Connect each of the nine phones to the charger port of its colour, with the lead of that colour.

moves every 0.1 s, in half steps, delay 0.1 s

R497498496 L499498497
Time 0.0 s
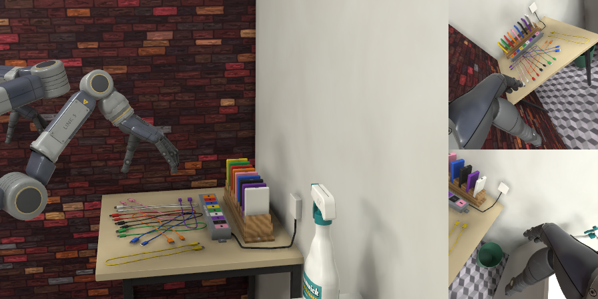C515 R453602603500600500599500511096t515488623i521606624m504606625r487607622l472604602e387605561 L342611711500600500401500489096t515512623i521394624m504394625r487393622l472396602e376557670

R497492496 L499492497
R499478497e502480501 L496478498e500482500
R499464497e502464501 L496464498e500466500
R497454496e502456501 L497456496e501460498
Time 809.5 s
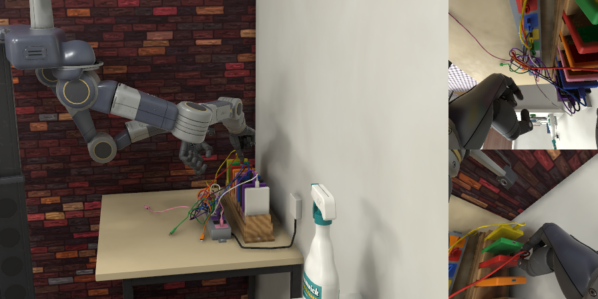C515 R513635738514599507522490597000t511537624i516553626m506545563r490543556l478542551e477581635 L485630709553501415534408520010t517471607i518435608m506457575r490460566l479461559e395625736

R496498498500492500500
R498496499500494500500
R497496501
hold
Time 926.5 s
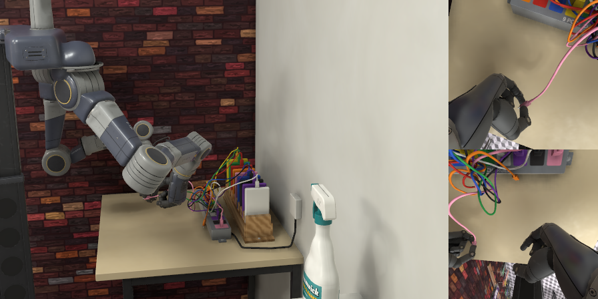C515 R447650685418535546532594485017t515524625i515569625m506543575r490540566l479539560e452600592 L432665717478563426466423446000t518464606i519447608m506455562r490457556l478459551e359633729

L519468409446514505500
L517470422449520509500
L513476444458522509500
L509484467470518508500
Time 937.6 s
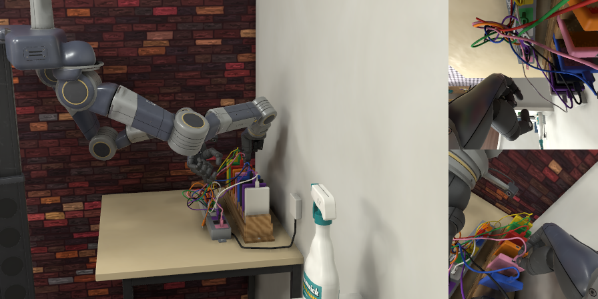C515 R516632718490599512490487599000t513539624i516555626m507545563r490543556l478541551e475587630 L494630689563501422531408524010t517471606i517435608m506457574r490459565l478461559e396623744

R498500499
hold
hold
R496500498501506498500
R496500498504510497500
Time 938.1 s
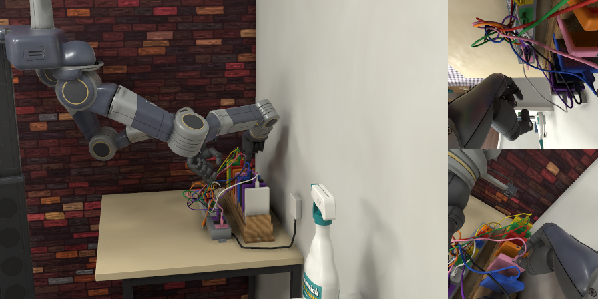C515 R516633718489598514490485598000t513539624i516555626m507545563r490543556l478541551e474588630 L494630689563501422531408524010t517471606i517435608m506457574r490459565l478461559e396623744

R496500498503508499500
R496502500
hold
R497502501
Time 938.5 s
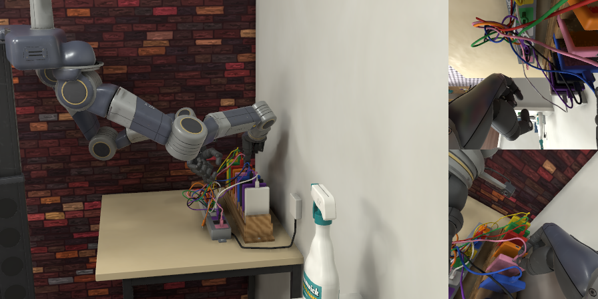C515 R516633718490598516495484599000t513539624i516555626m507545563r490543556l478541551e473590628 L494630689563501422531408524010t517471606i517435608m506457574r490459565l478461559e396623744

R497504501
hold
R496504498
hold
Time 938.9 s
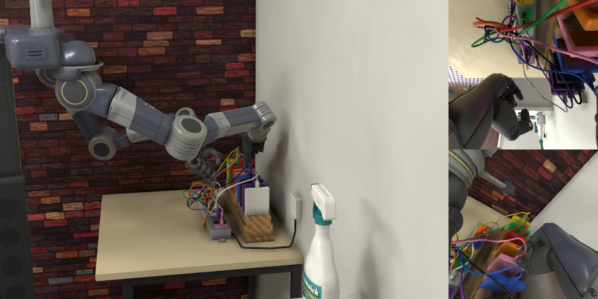C515 R516634718490598516495484599000t513539624i516555626m507545563r490543556l478541551e473590628 L494630689563501422531408524010t517471606i517435608m506457574r490459565l478461559e396623744

hold
hold
R497504501t504516495i503485494l500501500
R497506501t504516494i503484494
R497506501500502500500
